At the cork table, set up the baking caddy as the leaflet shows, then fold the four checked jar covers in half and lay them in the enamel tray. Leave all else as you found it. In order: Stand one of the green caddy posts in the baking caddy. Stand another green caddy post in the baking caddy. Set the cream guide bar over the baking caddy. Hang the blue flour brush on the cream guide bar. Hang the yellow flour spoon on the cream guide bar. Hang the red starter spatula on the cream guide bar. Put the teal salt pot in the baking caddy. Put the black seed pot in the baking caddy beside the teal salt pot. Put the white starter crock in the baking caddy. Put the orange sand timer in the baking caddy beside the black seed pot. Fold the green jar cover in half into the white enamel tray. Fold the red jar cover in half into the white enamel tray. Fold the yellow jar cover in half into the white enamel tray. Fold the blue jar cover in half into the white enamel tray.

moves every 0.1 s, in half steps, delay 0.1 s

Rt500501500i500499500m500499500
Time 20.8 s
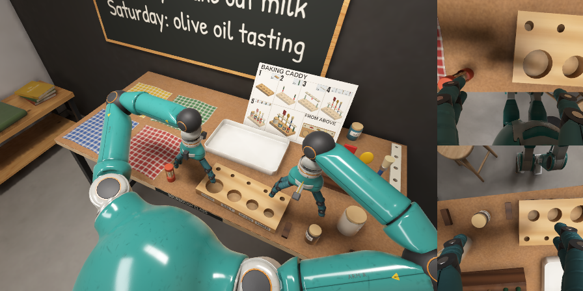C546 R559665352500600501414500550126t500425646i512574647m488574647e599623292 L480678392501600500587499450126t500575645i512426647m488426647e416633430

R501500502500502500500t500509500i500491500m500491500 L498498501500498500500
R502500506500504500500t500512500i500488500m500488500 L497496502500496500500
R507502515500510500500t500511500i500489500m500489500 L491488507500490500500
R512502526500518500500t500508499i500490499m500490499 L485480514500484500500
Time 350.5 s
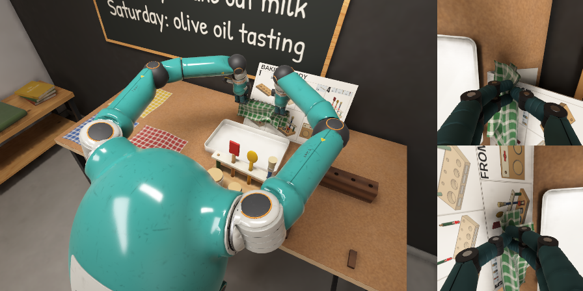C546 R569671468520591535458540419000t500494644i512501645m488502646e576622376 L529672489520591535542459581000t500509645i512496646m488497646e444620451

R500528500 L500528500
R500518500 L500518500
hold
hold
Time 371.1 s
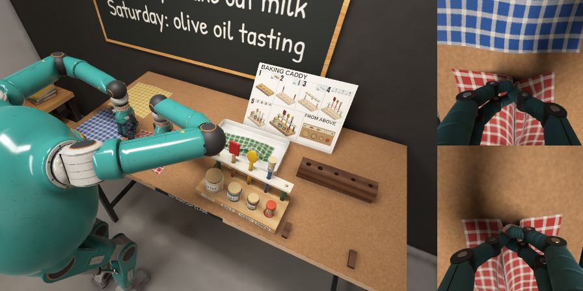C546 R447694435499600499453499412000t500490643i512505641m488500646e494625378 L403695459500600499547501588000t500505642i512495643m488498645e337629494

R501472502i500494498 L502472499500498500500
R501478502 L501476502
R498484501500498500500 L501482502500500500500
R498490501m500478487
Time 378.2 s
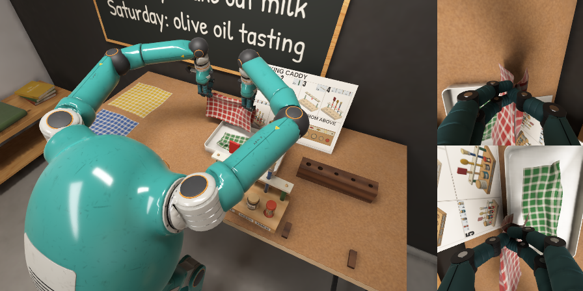C546 R535659463512597521455525414000t500491643i512504641m488500646e552614381 L492661486512597521545475586000t500505642i512496644m488499646e410613463

B504468499
B504469500
B504471501
B504473500
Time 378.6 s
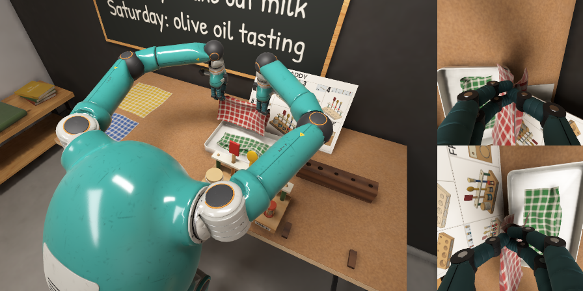C546 R549659457513597521455525414000t500491643i512504641m488500646e565614375 L505660481512597521545475586000t500505642i512496644m488499646e424613458

B504476500
B503478500
B503480500
B502483500
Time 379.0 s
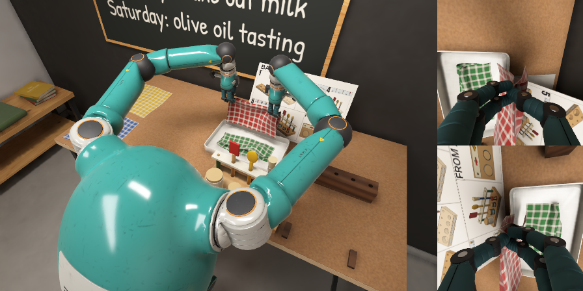C546 R560659453512597521455525414000t500491643i512504641m488500646e577614370 L516660476512597521545475586000t500505642i512496644m488499646e436613453

B502486500
B502489500
B501491500
B501494500
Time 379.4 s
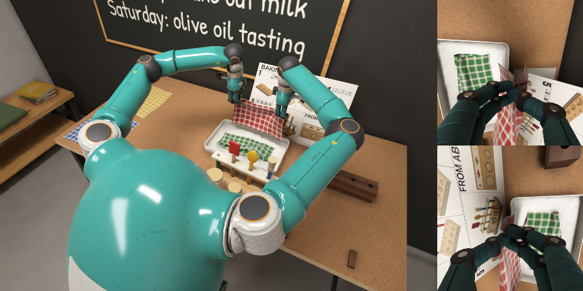C546 R566659451512597521455525414000t500491643i512504641m488500646e582614368 L522660474512597521545475586000t500505642i512496644m488499646e441613451

hold
hold
hold
hold
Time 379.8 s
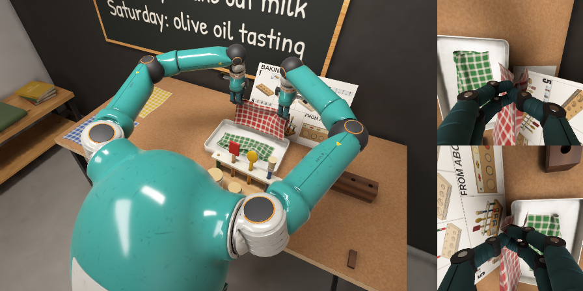C546 R567659450513597521455525414000t500491643i512504641m488500646e583614368 L523660474512597521545475586000t500505642i512496644m488499646e442613451

hold
hold
hold
hold
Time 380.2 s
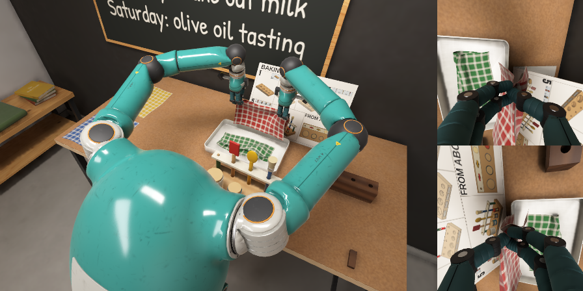C546 R567659450513597521455525414000t500491643i512504641m488500646e583614368 L523660474512597521545475586000t500505642i512496644m488499646e442613451

hold
R502500506502500499500 L502500506502500499500
R504500515503500498500 L504500515503500498500
R508500529508500497500 L506500531509500495500
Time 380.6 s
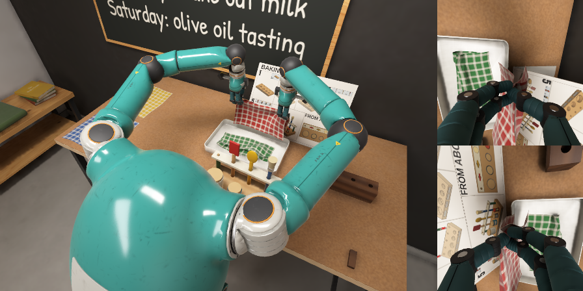C546 R567659451513597522455526414000t500491643i512504641m488500646e582614369 L523660475513597522545474586000t500505642i512496644m488499646e442613451

R510500543512500493500 L510500543512500493500
R511502547514500492500 L511502547512500493500
R511502547512500493500 L510504543512500493500
R510512535509500495500 L507514532511500494500
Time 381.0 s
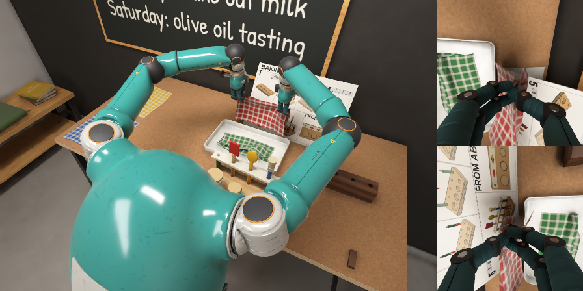C546 R569659460517594530457535417000t500491643i512504641m488500646e579615372 L525661484517594530544465583000t500504642i512496644m488499646e442614451

R506522524508500497500 L505526519
R504534512 L503536510503500498500
R502540503 L501540504
R501544502 L500542500
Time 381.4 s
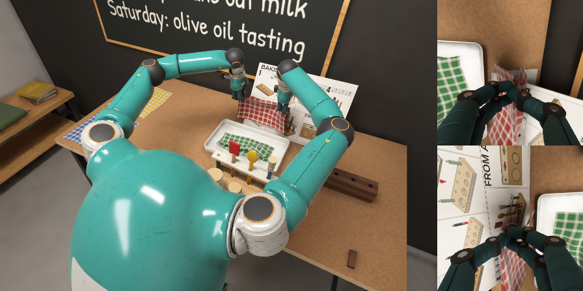C546 R570663465519592534457539418000t500491643i512504641m488500646e578618374 L526665488519592534543461582000t500504642i512496644m488499646e442617451

R500542500 L502540499
R496538495 L498536494
R494532489502500499500 L493530488
R490524480 L487522480502500499500
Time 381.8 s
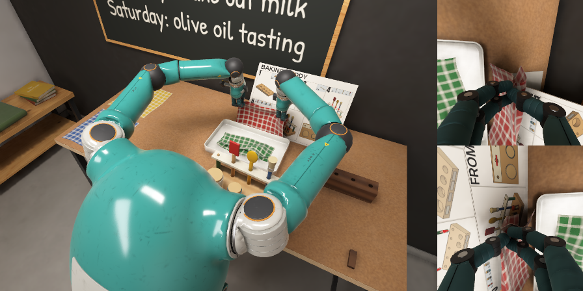C546 R570673465519592534457539418000t500491643i512504641m488500646e579624373 L526675487520592534543461582000t500504642i512496644m488499646e440622452

R485514474502500499500e518498481 L484514472
R482510471 L481510469502500499500
R481510469502500499500 L481512469
R483514468 L482516471
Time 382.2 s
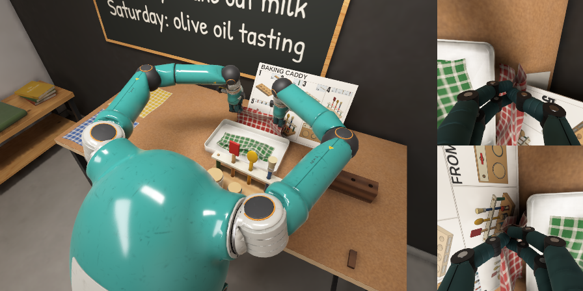C546 R567677459521591535458541419000t500491643i512504641m488500646e583624369 L522678481521591535542459581000t500504642i512496644m488499646e435622453

R482514471503500500500 L484516472502500499500
R484514472 L482514473
R484516472 L482514471
R484516472502500499500 L485516474502500499500
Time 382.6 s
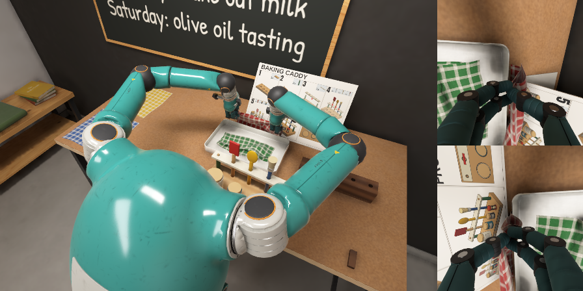C546 R563680453521591537458542420000t500491643i512504641m488500646e586625365 L519681475521591536542458581000t500504642i512496644m488499646e431624454

R484518472 L485518474
R485518474 L485518474503500500500
R486518475502500499500 L486520475
R486518475 L487520477502500499500
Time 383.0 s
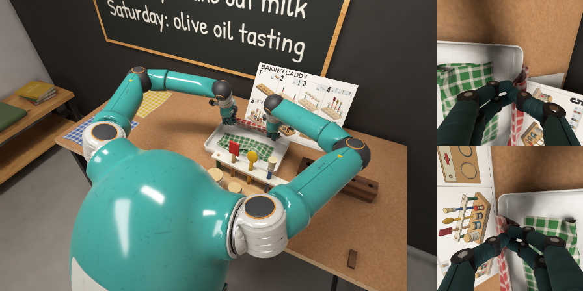C546 R560684447522590538458543420000t500491643i512504641m488500646e588627362 L516685469522590538542456580000t500504642i512496644m488499646e428625454

R486520475502500499500 L486518478e488502501
R487520477 L486518478502500499500e490500500
R488520479502500499500 L488518479
R490516480 L488518479502500499500
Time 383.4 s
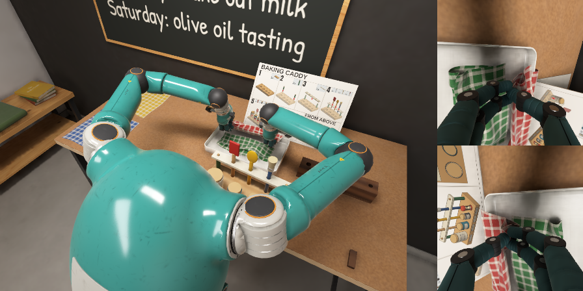C546 R557688442523589539459545421000t500491643i512504641m488500646e590629360 L513689464523589539541455579000t500504642i512496644m488499646e426626454

R488516479502500499500 L487518480502500499500
R487514480 L488514481503500498500
R488512481502500499500 L488512481
R492510486 L492510486
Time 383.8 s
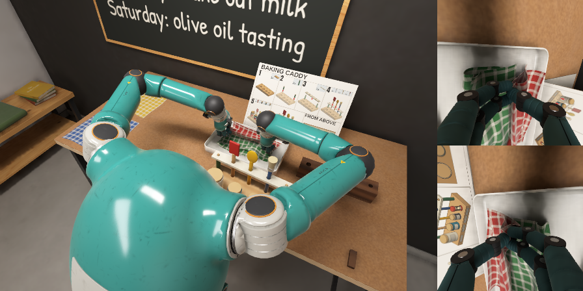C546 R555691438524589540459547421000t500491643i512504641m488500646e590630359 L510692461524588541540453578000t500504642i512496644m488499646e425628454

R495506491502500499500 L497506492503500500500
hold
L499500498
hold
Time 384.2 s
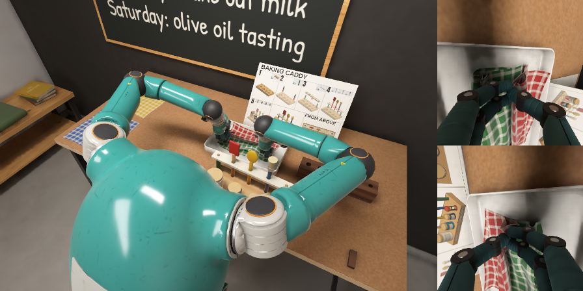C546 R554693436524588541460548422000t500491643i512504641m488500646e591631359 L509694458524588542540452578000t500504642i512496644m488499646e424629454

hold
L501494502
R501498502498500501500 L502488503498500501500
R500494503 L505480506496500501500
R501492504497500502500 L506474508496500501500
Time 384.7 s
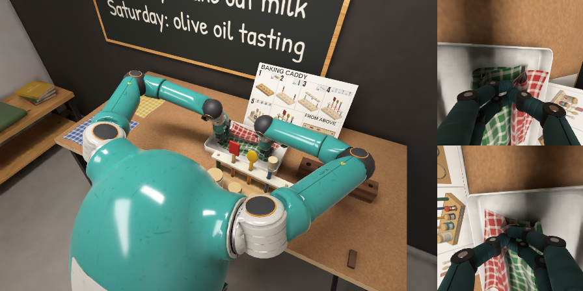C546 R554692436524588541459547422000t500491643i512504641m488500646e591631359 L510692459523588541541453578000t500504642i512496644m488499646e424628454

R502492503497500502500 L509470508497500502500
R501492502497500502500 L509470508497500502500
R502492503497500502500 L510472510497500502500
R502494503497500502500 L510478513497500502500
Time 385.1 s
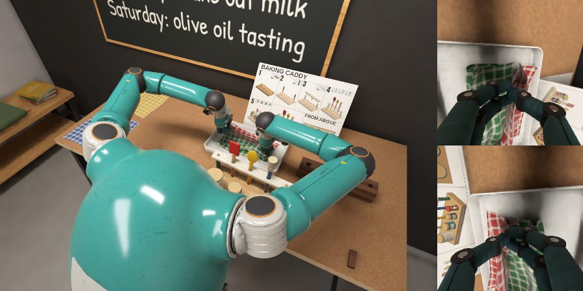C546 R554691436522590538459544421000t500491643i512504641m488500646e590630359 L511686461522590539541456580000t500504642i512496644m488499646e426624454

R502496506497500502500 L513482517497500502500
R502496506496500501500 L516486521495500504500
R505496506494500502500 L517490522
R505496506 L517492522496500501500
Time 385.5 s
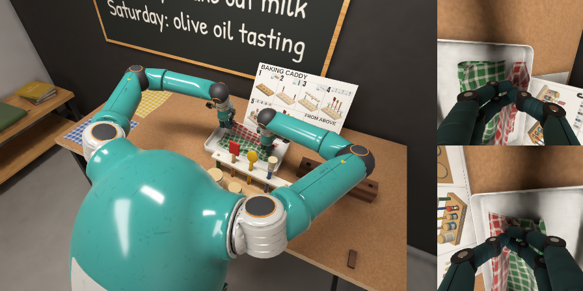C546 R555689438521591536458541419000t500491643i512504641m488500646e590629360 L514682464520591536542459581000t500504642i512496644m488499646e429623454

R504498505497500502500 L513492517
R502498503 L509494511498500501500
hold
hold
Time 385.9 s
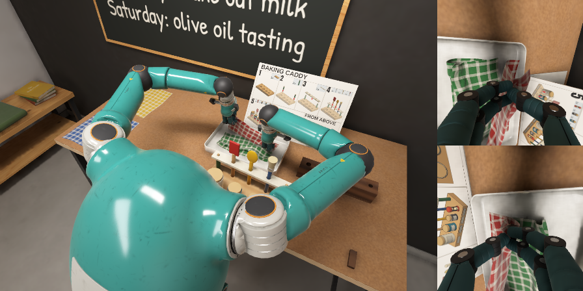C546 R555689438519592534457539418000t500491643i512504641m488500646e590629360 L517681468519592534542461582000t500504642i512496644m488499646e431623454

L500500500
hold
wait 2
R500502500 L499504498
R499502498498500501500 L499510498498500501500e500496500
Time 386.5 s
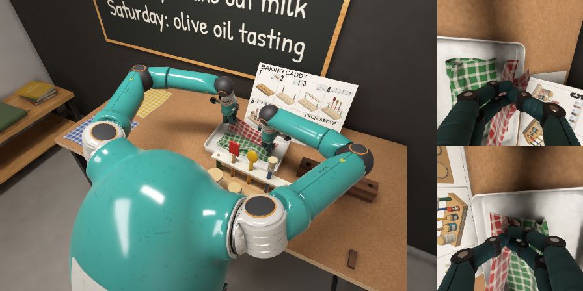C546 R555689438520592534457539418000t500491643i512504641m488500646e590629360 L517681468519592534542461582000t500504642i512496644m488499646e431623454

R499504498497500502500 L497516500494500502500
R499506498497500502500 L494520499494500502500
R499506498496500501500 L493524498495500504500
R498506497496500501500 L495524496495502504500
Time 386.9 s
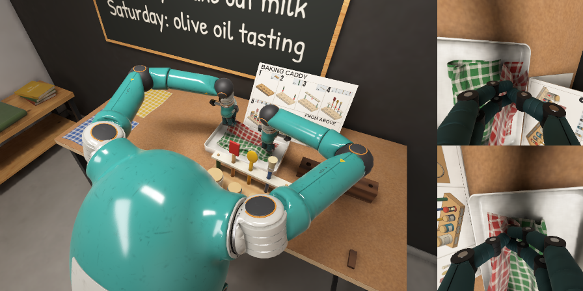C546 R555690438518593531457536417000t500491643i512504641m488500646e589629361 L516685467518594531543465583000t500504642i512496644m488499646e431624454

R498506497495500504500 L495522496492502503500
R499508496495500504500 L492520493492500503500
R496506495495500504500 L491518492494500505500
R495506494494500502500 L490518487492500506500
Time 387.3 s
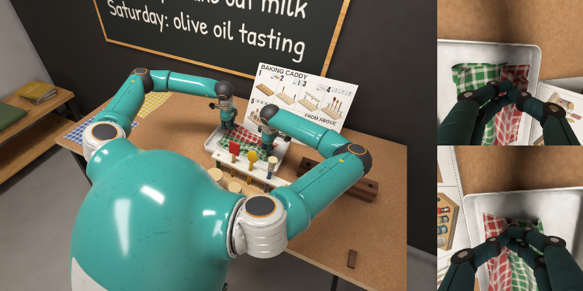C546 R554692437516595528456532416000t500491643i512504641m488500646e589630361 L514690466515595526545470584000t500504642i512496644m488499646e431626454

R497506492494500502500e498494504 L490516487491500505500
R498506494495500504500 L490516487491500505500
R498504497497500502500 L493512491494500505500
R499502498497500502500 L495508494495500504500
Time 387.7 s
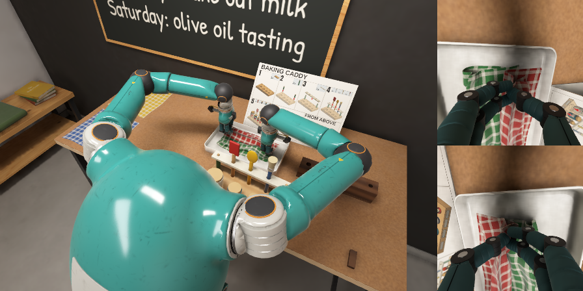C546 R554693436514596525455529415000t500491643i512504641m488500646e589629362 L512693463511597520546477586000t500504642i512496644m488499646e431628454

hold
R499500498
hold
hold
